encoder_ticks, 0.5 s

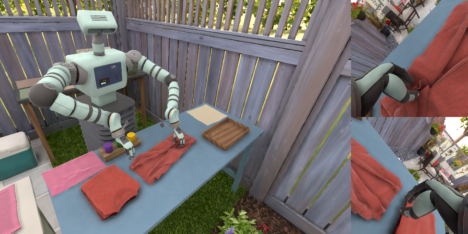R joints 88 60 -113 117 49 -66 129, 473 -203 122, 0 0 -100, 100 -9 0, 19, tips 13 24 105, 18 55 105, 3 55 105. L joints 65 35 -81 76 60 -60 81, 556 111 36, -13 0 -99, -99 10 13, 22, tips 13 -22 104, 18 -56 105, 3 -57 105. Torso joints 289. Base. Camera 1033 -602 775, -49 69 -53, 80 60 4
3053,2729,767,3376,2605,1296,3515,19,13,24,105,18,55,105,3,55,105,2787,2450,1126,2911,2735,1365,2973,22,13,-22,104,18,-56,105,3,-57,105,289,0,0,2048

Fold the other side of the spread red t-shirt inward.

3052,2728,767,3375,2604,1297,3515,19,13,24,105,18,55,105,3,55,105,2839,2493,1122,2983,2748,1415,2868,22,13,-22,104,18,-57,105,3,-57,105,290,0,0,2048
